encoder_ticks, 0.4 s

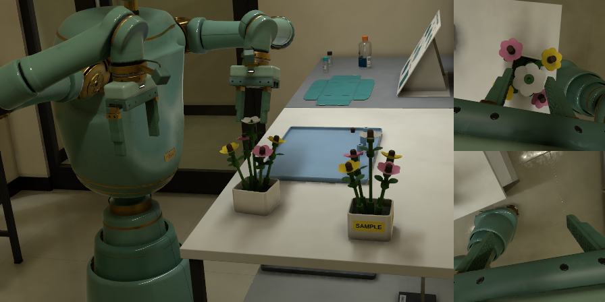R joints 162 87 -128 116 158 -142 85, 361 -441 1083, 0 0 -100, 0 -100 0, 110. L joints 100 7 -79 91 122 -96 22, 453 -100 1030, 0 -35 -94, -100 2 -1, 51. Torso joints 284. Base. Camera 1047 -1427 1457, -42 84 -33, 90 42 -8
3886,3037,587,3369,3850,437,3020,110,3185,2128,1149,3083,3432,952,2300,51,284,0,0,2048

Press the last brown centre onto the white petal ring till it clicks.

3886,3036,587,3370,3850,438,3021,110,3212,2163,1160,3103,3472,933,2306,51,284,0,0,2048
